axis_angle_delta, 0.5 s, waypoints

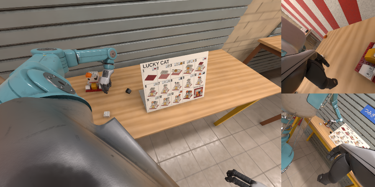R 343 -230 80, 3 17 -98, 17 97 18, 60, tips 15 10 125, 21 84 126, 4 85 125. L 288 523 64, 0 0 -100, 83 55 0, 30, tips 15 -16 124, 15 -77 125, 7 -44 74. Base. Head 45 52. Camera 125 53 586, 43 44 -79, 71 -71 0

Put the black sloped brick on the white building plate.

right position: 0.0 0.0 0.0; rotation: -0.83 0.46 0.31 0.1; thumb: 0.0 0.0 0.0; index: 0.0 0.1 0.0; middle: 0.0 0.0 0.0
left position: 0.0 0.0 0.0; rotation: 0.03 -0.57 0.82 0.4; thumb: 0.0 0.1 0.0; index: 0.0 0.0 0.0; middle: 0.0 0.0 0.0
base: -0.1 0.1 -11.1
